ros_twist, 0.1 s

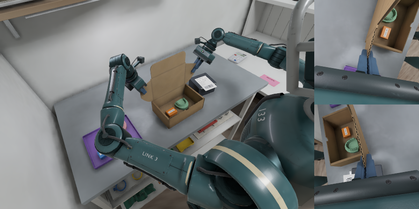R 582 -154 162, 7 64 -76, 99 -11 0, 2. L 580 162 183, 4 -37 -93, -99 -11 0, 2. Base. Camera 43 389 717, 59 -32 -74, -55 -83 -7

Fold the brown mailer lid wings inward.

right_twist: {linear: {x: -0.047, y: 0.009, z: 0.010}, angular: {x: 0.00, y: -0.02, z: -0.82}}
right_gripper: {position: 0.000}
left_twist: {linear: {x: -0.040, y: -0.010, z: 0.000}, angular: {x: 0.00, y: -0.02, z: 0.82}}
left_gripper: {position: 0.000}
cmd_vel: {linear: {x: 0.000, y: 0.000}, angular: {z: 0.00}}
